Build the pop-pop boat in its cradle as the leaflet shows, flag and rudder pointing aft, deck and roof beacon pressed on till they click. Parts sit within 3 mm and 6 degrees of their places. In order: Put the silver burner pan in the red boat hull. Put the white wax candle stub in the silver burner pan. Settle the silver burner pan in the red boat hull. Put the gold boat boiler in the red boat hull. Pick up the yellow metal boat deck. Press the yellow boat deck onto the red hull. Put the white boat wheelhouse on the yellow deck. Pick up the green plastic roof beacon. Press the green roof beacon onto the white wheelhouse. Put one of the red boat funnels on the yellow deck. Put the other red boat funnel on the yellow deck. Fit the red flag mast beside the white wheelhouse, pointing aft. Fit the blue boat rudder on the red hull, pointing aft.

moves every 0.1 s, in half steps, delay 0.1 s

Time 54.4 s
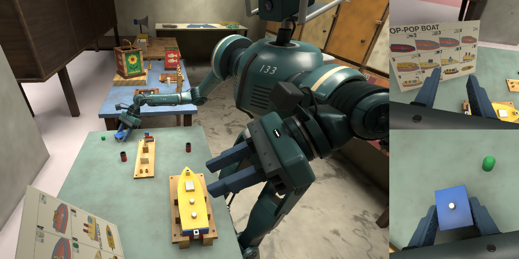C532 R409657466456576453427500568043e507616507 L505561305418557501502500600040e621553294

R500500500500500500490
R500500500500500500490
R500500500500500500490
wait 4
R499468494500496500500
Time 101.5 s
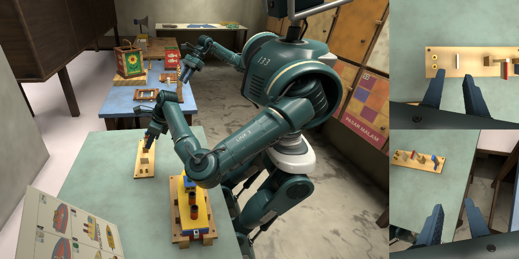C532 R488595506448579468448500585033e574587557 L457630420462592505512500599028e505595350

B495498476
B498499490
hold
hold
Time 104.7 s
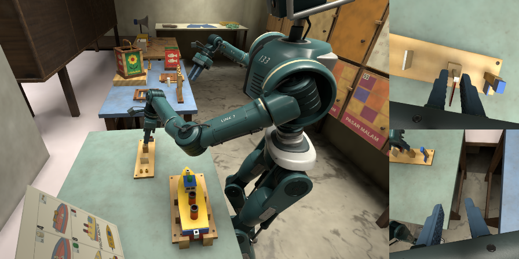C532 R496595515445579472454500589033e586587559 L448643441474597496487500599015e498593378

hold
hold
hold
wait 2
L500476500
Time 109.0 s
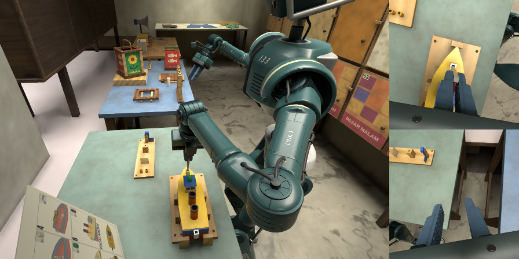C532 R496595515445579472454500589033e586587559 L496621387496596526599500513005e533573307

hold
hold
L500502500498500499500
hold
hold
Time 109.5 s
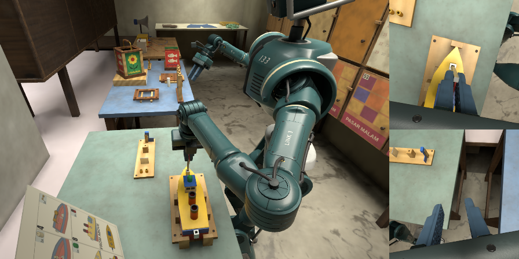C532 R496595515445579472454500589033e586587559 L496622388497597525599500513005e532574307

L500500500
L500502500498500499500
L500504500
L498506500
L500510500
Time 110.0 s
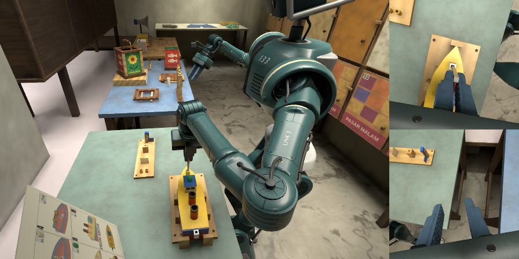C532 R496595515445579472454500589033e586587559 L496622388498597524599499513005e531574308

L500512500
hold
hold
hold
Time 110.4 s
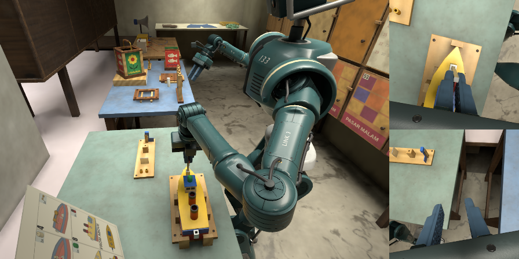C532 R496595515445579472454500589033e586587559 L496624388498597524599499513005e531575308

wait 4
L500506498
L500514498
L500520500
L500518500
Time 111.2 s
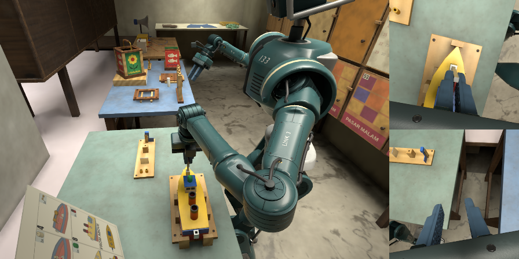C532 R496595515445579472454500589033e586587559 L496625388498597525599499513005e532575308

L500510500
L500504500
hold
hold
L500504500500500500511
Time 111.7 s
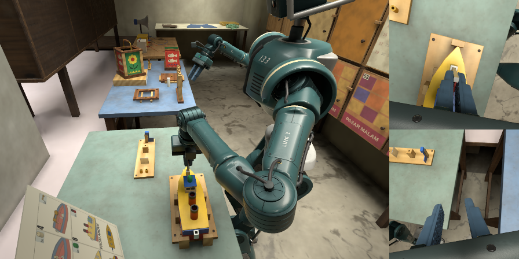C532 R496595515445579472454500589033e586587559 L496627388498597524599499513005e532576308

hold
hold
hold
L500490500
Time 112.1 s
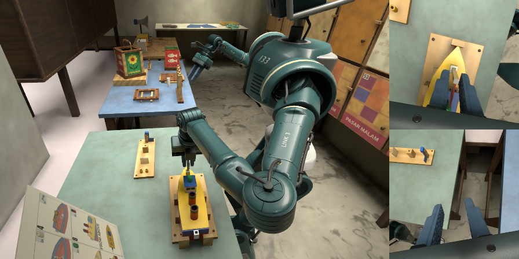C532 R496595515445579472454500589033e586587559 L496628388498597524599499513016e532576308

L500472500
L500460500
L500458500
L500470500
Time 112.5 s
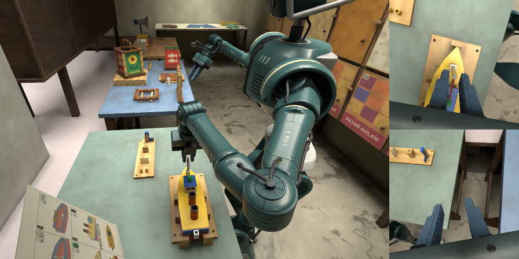C532 R496595515445579472454500589033e586587559 L496622388497597524599499513016e531575308

L500488500
hold
hold
L497494523500488500518
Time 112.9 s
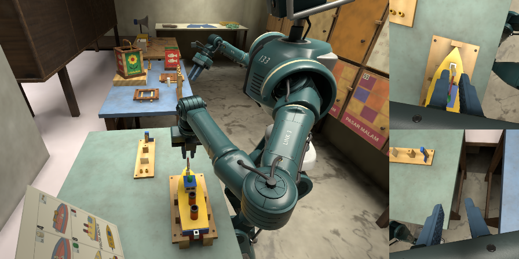C532 R496595515445579472454500589033e586587559 L496619388497597524599499513016e531574308

L493488547500476500500
L484490561500470500500
L475494568500466500500
L467496570500464500500
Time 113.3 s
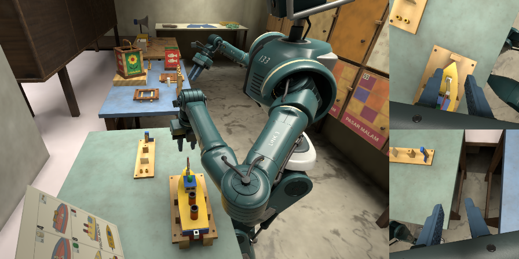C532 R496595515445579472454500589033e586587559 L494617398493597523595499531034e523578314

L461498569502464500500
L459500568502464500500
L458500566500464502500
L456502564500464502500
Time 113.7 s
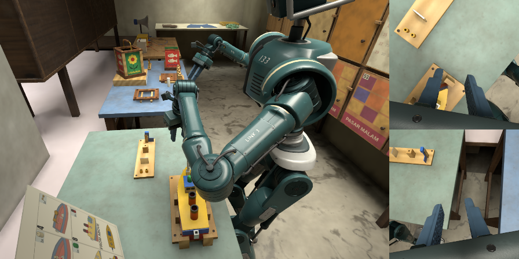C532 R496595515445579472454500589033e586587559 L485617413487597521583499556034e510585330

L454502565500464500500
L453502563500466502500
L453504561500466502500
L451504561500464502500
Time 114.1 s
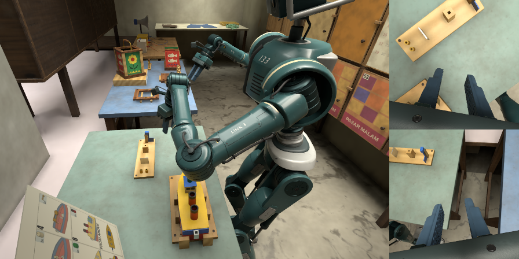C532 R496595515445579472454500589033e586587559 L475617427482597516565500576034e501587347

L451506561500464502500
L451508559502464501500
L450510557502464500500
L450512555500466500500
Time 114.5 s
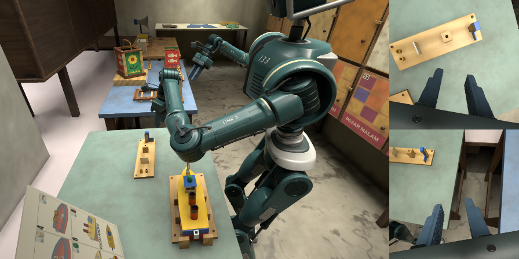C532 R496595515445579472454500589033e586587559 L464619441478597511541499591034e496587363

L448514556500466502500
L447520554500464502500
L448526550500464502500
L455536542500466502500
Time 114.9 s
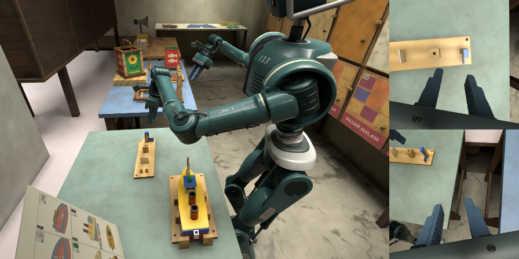C532 R496595515445579472454500589033e586587559 L453623453476597504515500599034e495584381

L459544537500466502500
L469546526500470502500
L481542515500476502500
L491526504
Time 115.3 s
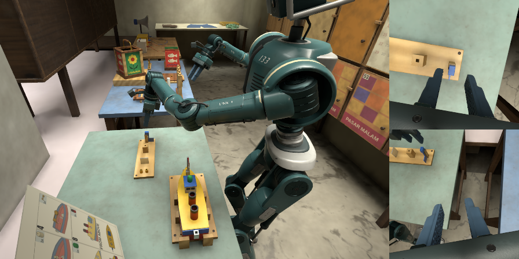C532 R496595515445579472454500589033e586587559 L445632460475597497491501600034e497583396

L496510501
hold
hold
L505524497500498500494
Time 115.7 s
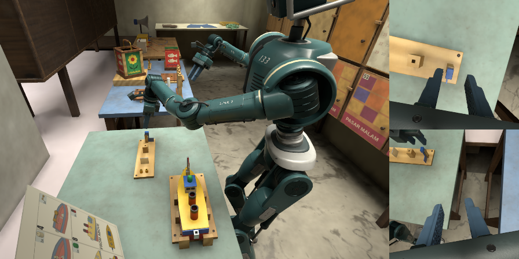C532 R496595515445579472454500589033e586587559 L444634461475597497488500599034e498583399

L508546492
L507548494
L503536497
L502524500
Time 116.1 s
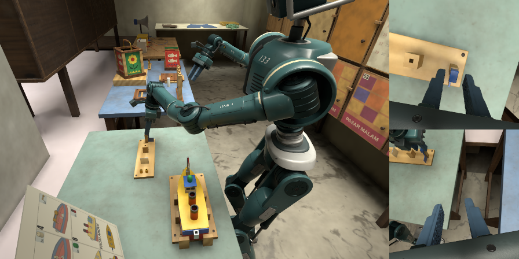C532 R496595515445579472454500589033e586587559 L446643460475597496487500599028e499587398

L500512500500500502500
hold
hold
hold
L500500500502500500472
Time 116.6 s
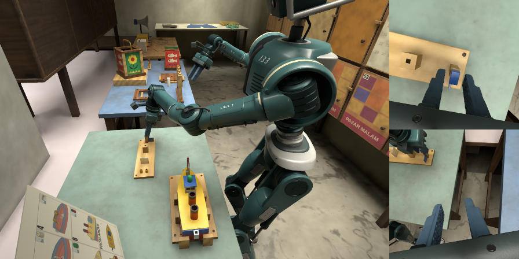C532 R496595515445579472454500589033e586587559 L446645460474596497487500599028e500588398

hold
hold
hold
hold
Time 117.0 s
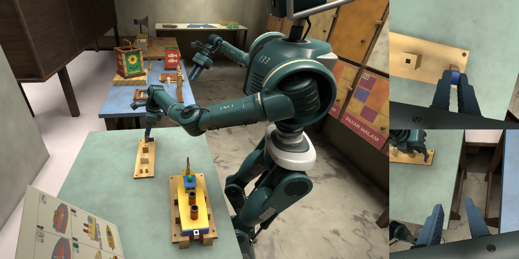C532 R496595515445579472454500589033e586587559 L446645460474597497487499599011e500588397

hold
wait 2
L500480500
L500458500500504500500
L502444500498512500500
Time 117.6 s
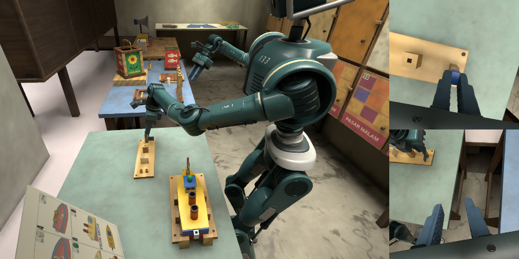C532 R496595515445579472454500589033e586587559 L446642460474597497487499599010e499588397

L505440497498520500500
L514436490500528498500
L521436485500532498500
L528442479500534500500e489496453
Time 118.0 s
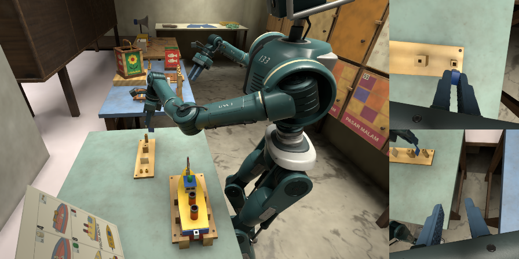C532 R496595515445579472454500589033e586587559 L448629458474597502505500600010e496584392

L535446473500534500500
L541456465500534498500
L546464460498534499500
L549472457500534498500
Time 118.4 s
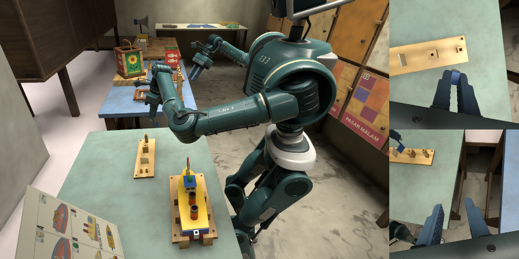C532 R496595515445579472454500589033e586587559 L456617452475596508531500595010e494583380

L551478455500534498500
L552482452500534498500
L552486450498534499500
L551490449498536499500
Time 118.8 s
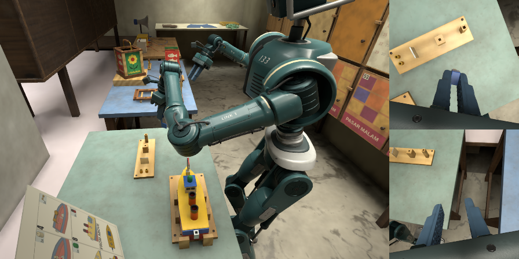C532 R496595515445579472454500589033e586587559 L467612441478596514554500584010e494583366

L549494447500536498500
L541500447500534498500
L530506452500532498500
L519510460500528500500
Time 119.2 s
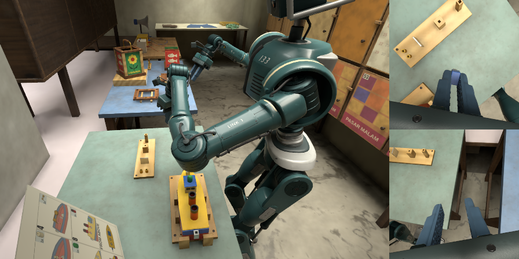C532 R496595515445579472454500589033e586587559 L477611430483597519575500567010e498584352

L511510469500522500500
L506506482500512498500
L501502496500504498500
hold
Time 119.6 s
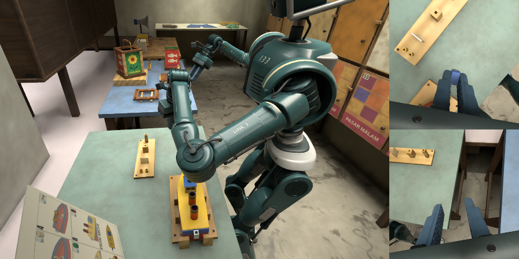C532 R496595515445579472454500589033e586587559 L479613424486597521583500556010e501584343

L500500500
hold
B500502500
B499506500
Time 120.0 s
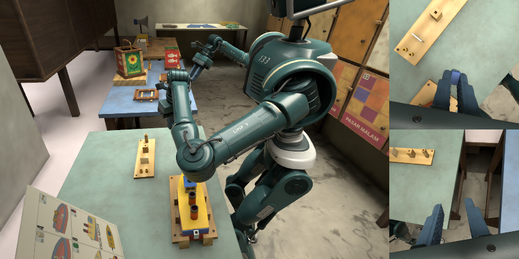C532 R496595515445579472454500589033e586587559 L479613424486597521583500556010e501584343

B497510500
B496514500
B496517500
B495521500
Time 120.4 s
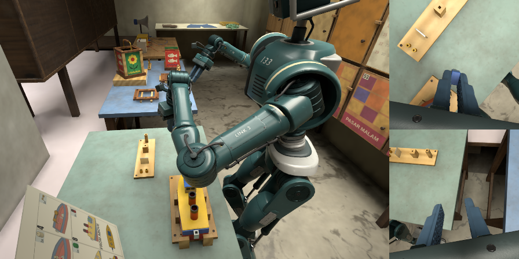C532 R497595510445579472454500589033e587587555 L480613419486597521583500556010e502584339

B494524500
B493527500
B492530500
B492532499
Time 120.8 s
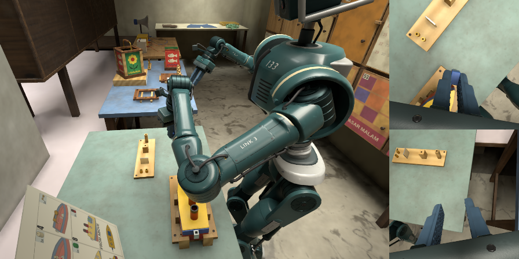C532 R498595498445579472454500589033e588587544 L481613408486597521583500556010e503584329

B491534499
B491536500
B491537500
B491537500
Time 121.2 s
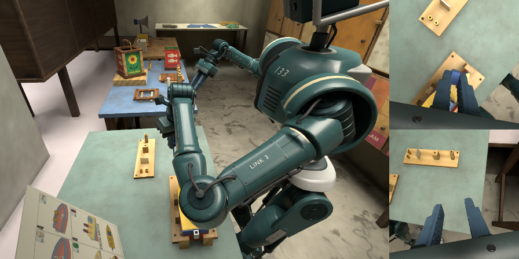C532 R500595483445579472455500589033e590587529 L483613392486597521583500556010e504584313

B490538500
B490538500
B490537499
B491536499
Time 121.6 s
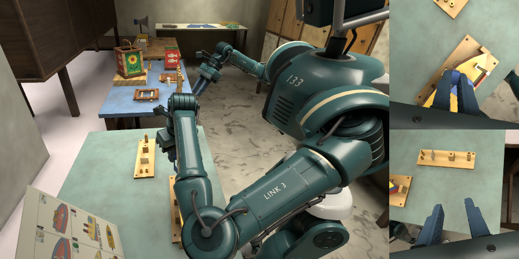C532 R502595465445579472455500589033e591587512 L485613375486597521583500556010e506584296

B491534500
B492533500
B492530500
B493528500
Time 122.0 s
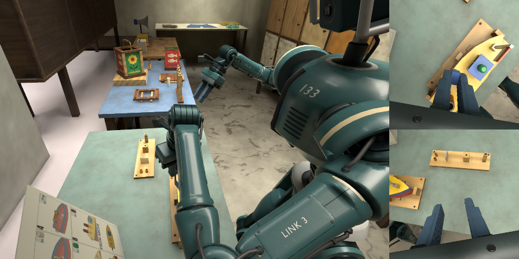C532 R504595450445579472455500589033e593587496 L487613360486597521583500556010e508584280

B494525500
B494522499
B495519499
B496515500
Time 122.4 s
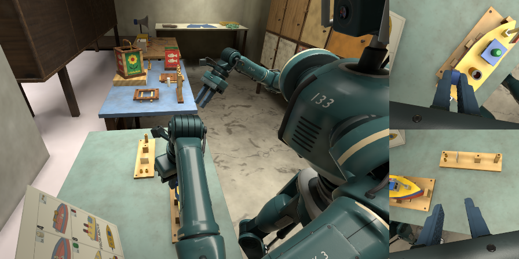C532 R505595439445579472455500589033e595587484 L488613349486597521583500555010e509584269

B497512500
B498508500
hold
hold
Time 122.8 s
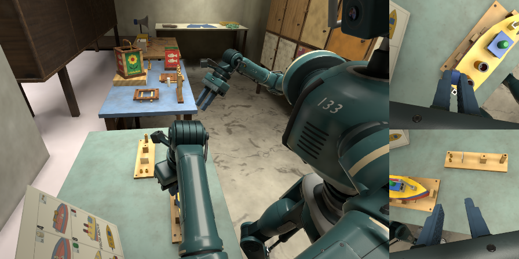C532 R505595434445579472455500589033e596587478 L488613344486597521583500555010e510584263

hold
hold
hold
L513518487500512500500
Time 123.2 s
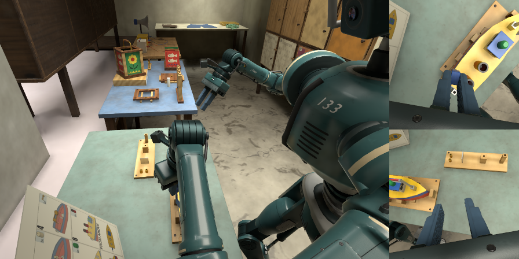C532 R505595435445579472455500589033e596587479 L488613344486597521583500555010e510584263

L528538473500524500500
L536550462500530500500
L540556460500534500500
L542558459500536500500
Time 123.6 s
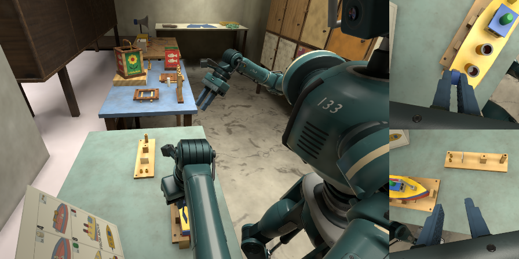C532 R505595435445579472455500589033e596587478 L494621338490597523592500539010e515587256

L540556460500536500500
L534548463500530500500
L528538471500524500500
L517522484
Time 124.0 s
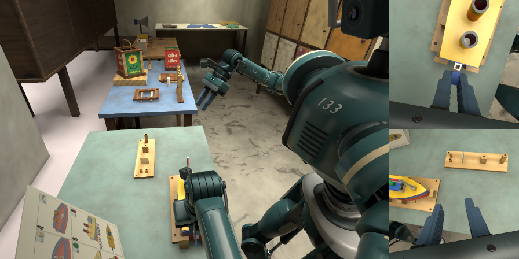C532 R505595435445579472455500589033e596587478 L503633330496597525599500516010e524588245

L505506495500504500500
hold
hold
L500500500
hold
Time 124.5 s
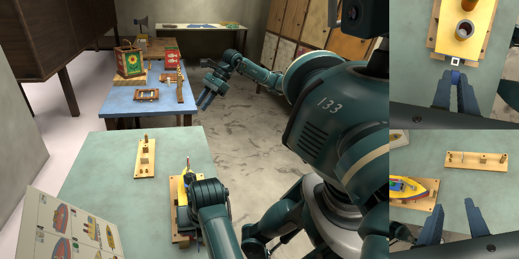C532 R505595435445579472455500589033e596587478 L504634328497597526599500512010e527588243

hold
L500502502
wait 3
L498500511
L496504519
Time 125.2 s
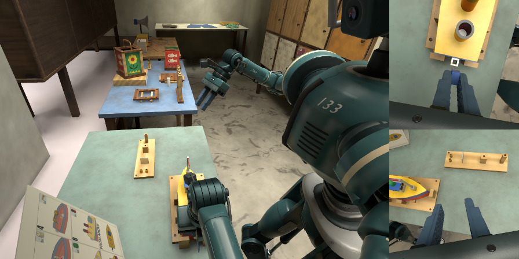C532 R505595435445579472455500589033e596587478 L504635329497597526599500512010e527588243

L496508515
L498510507
hold
hold
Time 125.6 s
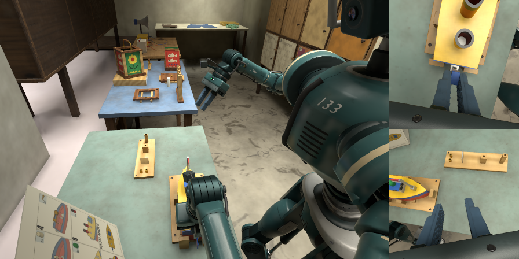C532 R505595435445579472455500589033e596587478 L503636332497597526599500512010e525590245

hold
L500502500
L500504500
L500506502
L500506502
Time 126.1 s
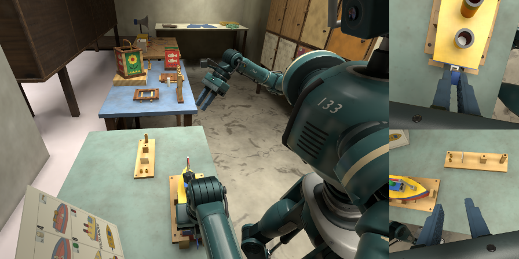C532 R505595435445579472455500589033e596587478 L503637332497597526599500512010e525590245

L500510500
L500510500
L500506500
L500502500
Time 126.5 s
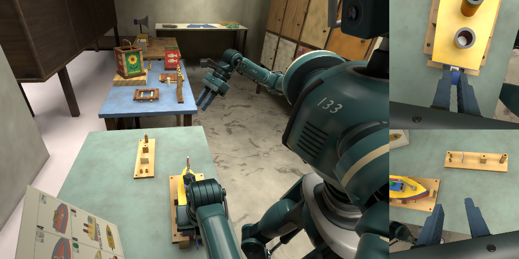C532 R505595435445579472455500589033e596587478 L503639332497597526599500512010e525591246

hold
hold
L500506500
L500514500
L500518500
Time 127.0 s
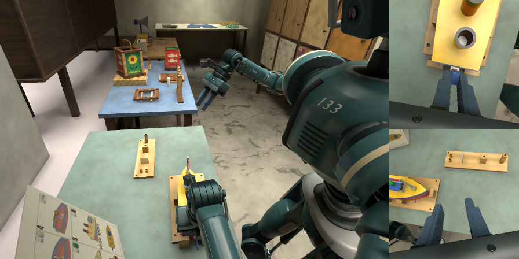C532 R505595435445579472455500589033e596587478 L503639332497597526599500512010e526591246

L500516500
hold
hold
L500504500500500500511
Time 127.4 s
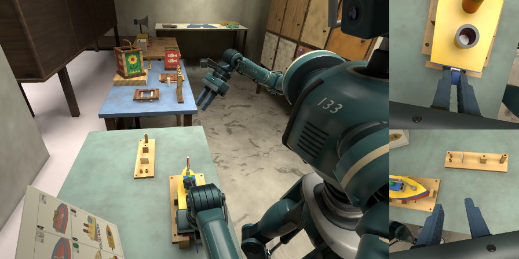C532 R506595435445579472455500589033e596587478 L503642332497597526599500512010e526592246

hold
hold
hold
L502498500
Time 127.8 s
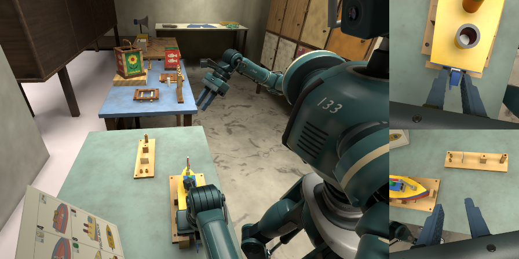C532 R505595435445579472455500589033e596587478 L503643332497597526599500512021e526592246

L500486500
L500474498
L500472498
L500476500
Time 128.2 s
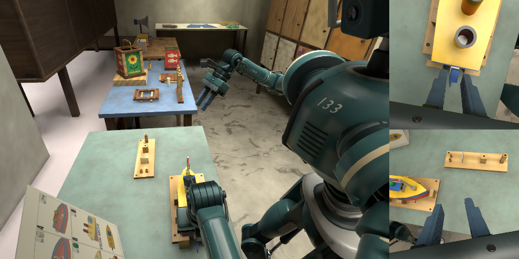C532 R505595435445579472455500589033e596587478 L503639332497597526599500512021e526591245

L500484502
hold
L500500500
hold
L501498498500500500538
